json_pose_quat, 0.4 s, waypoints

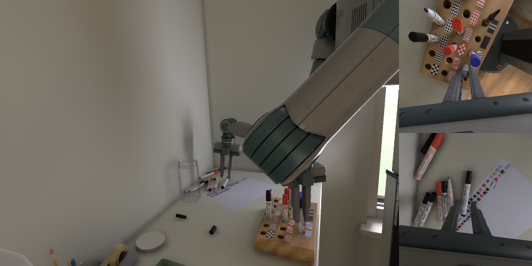R 503 -428 56, 12 -3 -99, -96 25 -12, 26. L 270 39 100, 0 -1 -100, -98 -18 1, 17. Base. Camera 475 742 530, 12 -97 -21, -99 -11 -8
{"right": {"position": [0.503, -0.428, 0.056], "rotation": [0.038, -0.611, 0.789, -0.049], "gripper": 0.026}, "left": {"position": [0.270, 0.039, 0.100], "rotation": [0.003, 0.769, -0.640, 0.000], "gripper": 0.017}, "base": [0.000, 0.000, 0.000]}

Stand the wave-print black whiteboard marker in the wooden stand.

{"right": {"position": [0.508, -0.428, 0.016], "rotation": [0.038, -0.614, 0.787, -0.047]}, "left": {"position": [0.270, 0.040, 0.100], "rotation": [0.002, 0.769, -0.640, -0.001], "gripper": 0.011}}
